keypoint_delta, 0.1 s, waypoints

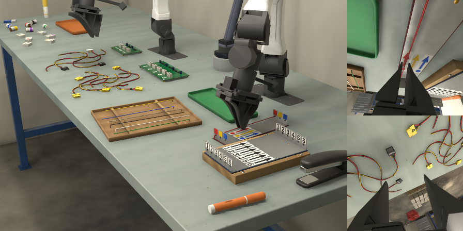R -300 464 1903, -16 93 -33, 36 -26 -90, 75. L 159 566 1281, -31 93 -22, 55 -1 -84, 12. Camera 1406, -1 38 92, 100 3 0

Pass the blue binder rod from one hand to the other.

R500500500 L502499503496500504501500497
